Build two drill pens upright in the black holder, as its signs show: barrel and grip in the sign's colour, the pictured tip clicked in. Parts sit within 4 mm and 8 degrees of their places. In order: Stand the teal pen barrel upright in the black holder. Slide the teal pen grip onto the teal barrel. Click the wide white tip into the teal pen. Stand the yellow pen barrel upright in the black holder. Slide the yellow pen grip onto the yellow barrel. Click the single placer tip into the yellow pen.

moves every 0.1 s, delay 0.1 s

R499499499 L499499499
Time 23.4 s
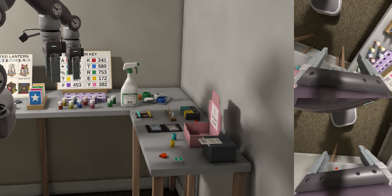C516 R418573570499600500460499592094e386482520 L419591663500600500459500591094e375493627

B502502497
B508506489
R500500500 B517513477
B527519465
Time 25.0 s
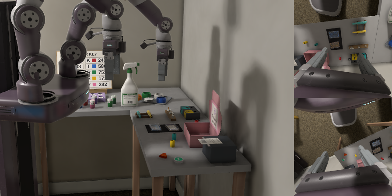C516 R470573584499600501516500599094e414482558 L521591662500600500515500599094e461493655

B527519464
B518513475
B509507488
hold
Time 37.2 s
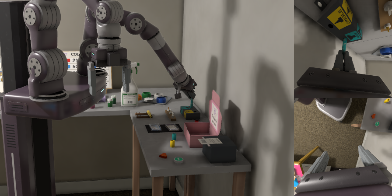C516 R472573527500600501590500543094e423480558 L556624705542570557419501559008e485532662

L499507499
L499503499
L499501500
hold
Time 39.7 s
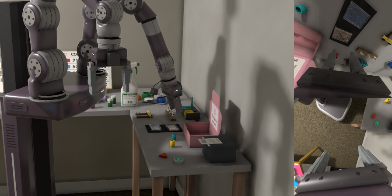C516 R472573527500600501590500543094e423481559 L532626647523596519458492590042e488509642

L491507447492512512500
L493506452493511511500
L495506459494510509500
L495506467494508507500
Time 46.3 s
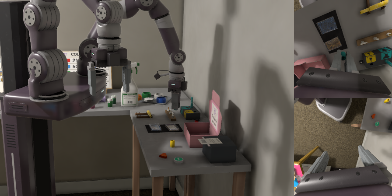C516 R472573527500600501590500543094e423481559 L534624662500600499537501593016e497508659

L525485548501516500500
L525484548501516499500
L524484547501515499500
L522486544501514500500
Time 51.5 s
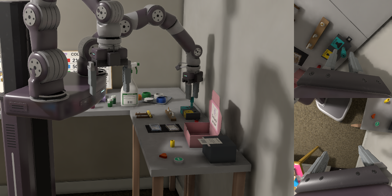C516 R473573527500600501590500543094e423481559 L555624704501600500579499561037e505524682

L477480478500513500500
L468492469500516500500
L462503464500517501500
L463511465500517501500
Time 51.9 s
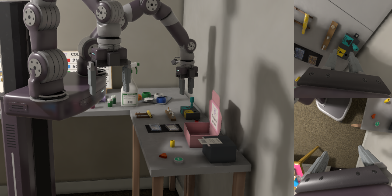C516 R472573527500600501590500543094e423481559 L545618694501600501589498545037e499513677

L467515469499515501500
L473517476499513501500
L481518483500511500500
L488517490500508500500
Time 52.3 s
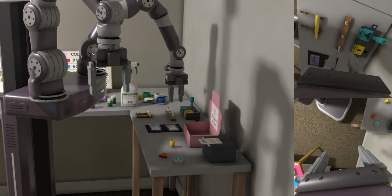C516 R472573527500600501590500543094e423481559 L533625682501600500597499525037e496509671

L493514494499506500500
L496511497499504500500
L498507499500502500500
L499504500
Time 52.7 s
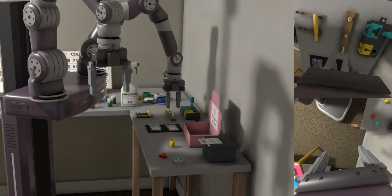C516 R472573527500600501590500543094e423481559 L531631680501600500599499517037e498512670

L499501500500501500500
hold
hold
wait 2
L500505500
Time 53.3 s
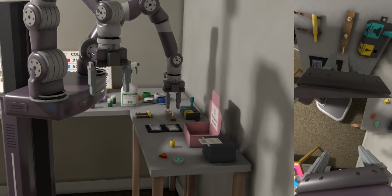C516 R472573527500600501590500543094e423481559 L531631680501600500599499516037e498513670

L500512500
L500518500
L500520500
Re500501500 L500516500e511511503
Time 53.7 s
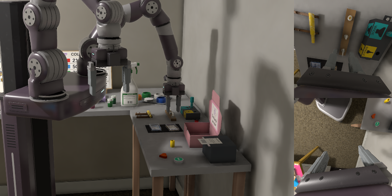C516 R472573527500600501590500543094e423481559 L531636680500600500599500516037e501516671

L499510500
L499505500
hold
hold
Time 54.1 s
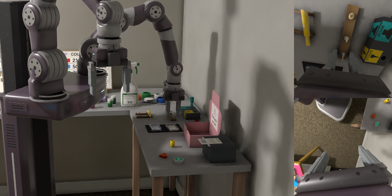C516 R473573527500600501590500543094e423481559 L531642680500600500599500516037e504520672

L499499500
hold
hold
L499499500500500500463
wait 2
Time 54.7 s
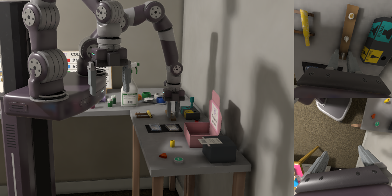C516 R472573527500600501590500543094e423481559 L531642680501600500599499516010e504520672

hold
hold
hold
L499496500
L499491500
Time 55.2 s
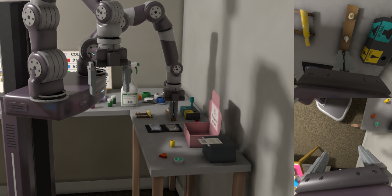C516 R472573527500600501590500543094e423481559 L531642680500600500599500516008e504520672

L501483501
L503473503
L509466510
L518464519
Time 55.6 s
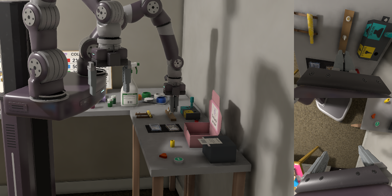C516 R472573527500600501590500543094e423481559 L532633681501600500599499516008e501515671

L527467526
L531472530
L532477531
L529481528
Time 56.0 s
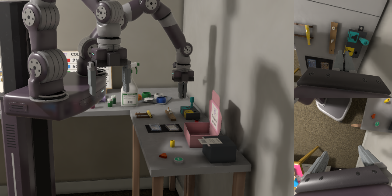C516 R472573527500600501590500543094e423481559 L545619694500600500599500516008e499512676

L524486524
L519491519
L514496514
L509501510
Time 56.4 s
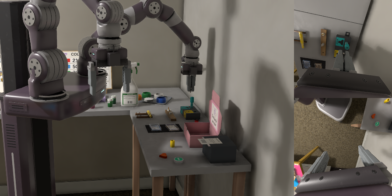C516 R472573527500600501590500543094e422481559 L553615702500600500599500516008e501516680

L505504505
L501504502
L500503500
hold
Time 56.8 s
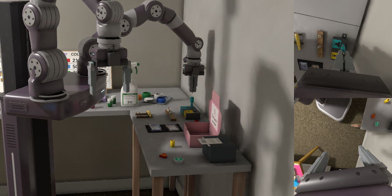C516 R472573527500600501590500543094e422481559 L556617705500600500599500516008e503520681

hold
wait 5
L498503500500499500500
L498507500500499501500
L499509500500499501500
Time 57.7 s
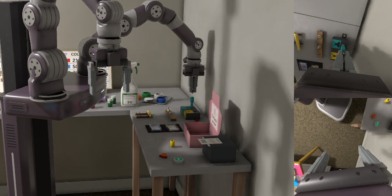C516 R472573527500600501590500543094e422481559 L556618705500600500599500516008e504520681

L499509499
L498509499
L498509499
L498512499
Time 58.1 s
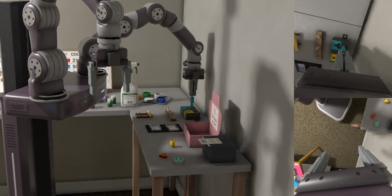C516 R472573527500600501590500543094e422481559 L556622704499600500599501517008e505523682

L497517499
L496520499
L496522499
hold
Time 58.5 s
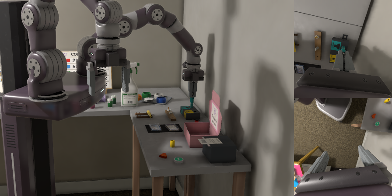C516 R472573526500600501590499543094e423481559 L555623704501600501599499517008e505524682

hold
L497515499
L498510500
L499505500
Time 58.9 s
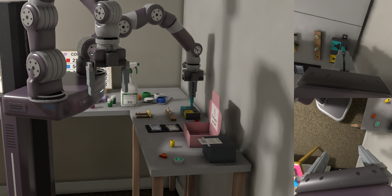C516 R472573526500600501590499543094e423481559 L555623704501600501599499517008e505524682

L499501500
L499500500
hold
hold
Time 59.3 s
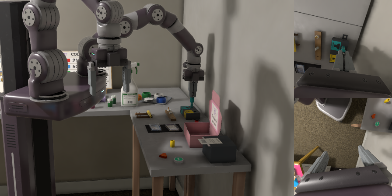C516 R472573527500600501590500543094e422481559 L556623705500600500599500517008e505524682

L498500500500500500526
hold
hold
L499500499
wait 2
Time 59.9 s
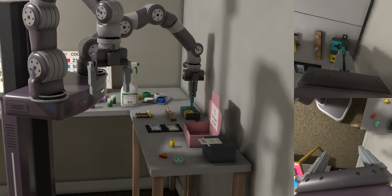C516 R472573527500600501590500543094e422481559 L555623704500600500599500517023e505524682

hold
hold
L499496500
L499491500
L498481500502500500500
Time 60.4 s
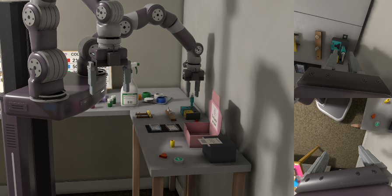C516 R472573527500600501590500543094e422481559 L556623704499600500599501517034e505524682

L496471499505500500500
L488471494508500501500
L476480487511500502500
L466494481514500502500
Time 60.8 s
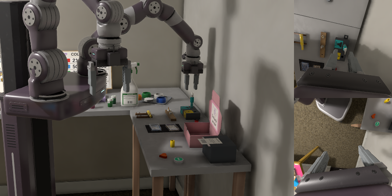C516 R472573527500600501590500543094e422481559 L552612703499600508598500517034e502516678

L458507477517501503500
L455516475518501503500
L454519475518500503500
L454519475518500503500
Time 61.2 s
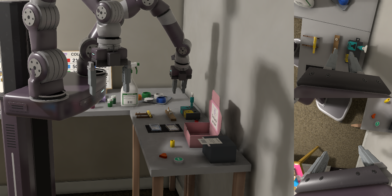C516 R472573527500600501590500543094e423481559 L535616693495594532599499517034e497507667

L455519475518500503500
L457517476517500502500
L461516479516500502500
L466514483513500502500
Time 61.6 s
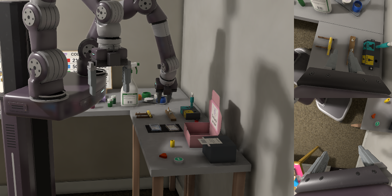C516 R472573527500600501590500543094e423481559 L517624682492583556599499516034e497511652

L472512487510500502500
L479510491508499502500
L485509494506499501500
L491508497504500501500
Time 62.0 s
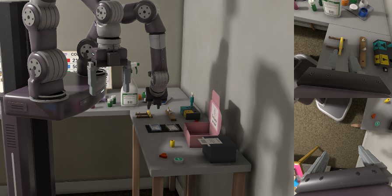C516 R472573527500600501590500543094e423481559 L507629676490573567599499516034e498519641

L495505501502500500500
L498503502501500500500
L499502502
hold
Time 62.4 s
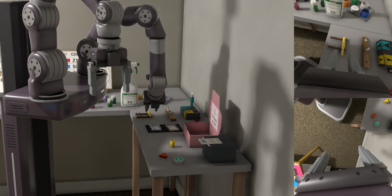C516 R472573527500600501590500543094e423481559 L505632676489571570599499516034e499522638

hold
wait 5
L500500501
hold
hold
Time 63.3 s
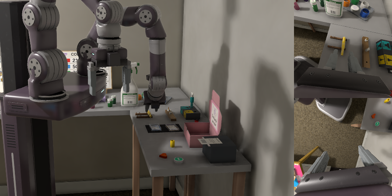C516 R472573527500600501590500543094e423481559 L505632677489571570599499516034e500523639

hold
L499503502
L498507504
L498513507
L497518509
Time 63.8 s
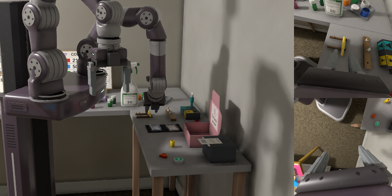C516 R472573527500600501590500543094e423481559 L505634678489571570599499516034e501524639

L498517509
L498513507500500500500
L498508505
L499505503
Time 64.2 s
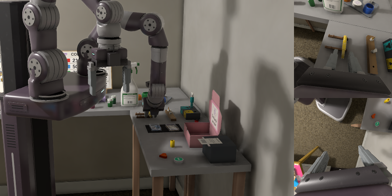C516 R472573527500600501590500543094e422481559 L504641681489571570599500516034e503531641

hold
hold
L499500500
hold
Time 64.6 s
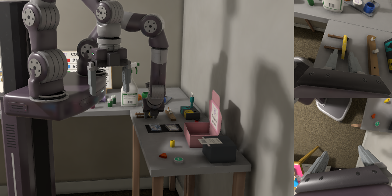C516 R472573527500600501590500543094e423481559 L504642682489571570599500516034e504532642

hold
hold
L500499501500500500466
hold
L499499500
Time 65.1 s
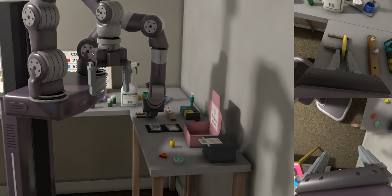C516 R472573527500600501590500543094e423481559 L505642682489571570599500516009e504533642

hold
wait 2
L499497500
L499491500
L502485500499496496500
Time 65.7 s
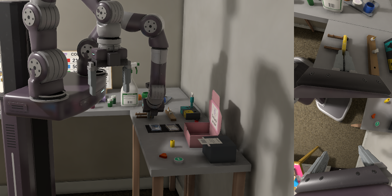C516 R472573527500600501590500543094e423481559 L504642682489571570599500516008e504532642

L507481501498491491500
L512481501497488487500
L516482501497487486500
L518484501497486486500
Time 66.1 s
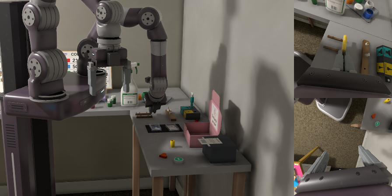C516 R472573527500600501590500543094e423481559 L508634682491575566595486529008e500522646

L519486500497487486500
L520487500496487486500
L521488501496487486500
L521490501496487486500
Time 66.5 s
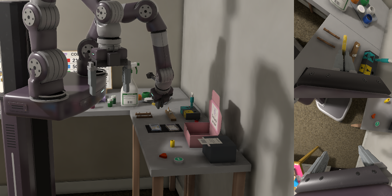C516 R472573527500600501590500543094e423481559 L516629682493579561585472545008e498518648

L521491501497487486500
L520491501497487486500
L519491502496487486500
L519492502496487485500
